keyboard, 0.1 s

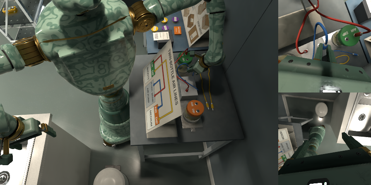R -391 638 155, 0 100 0, -93 0 -36, 110. L 253 915 624, -39 88 26, 55 -1 84, 14. Base. Camera 1959, -4 89 46, 100 5 0

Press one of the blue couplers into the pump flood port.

L> f6 s5 i2 q1 j3 x14
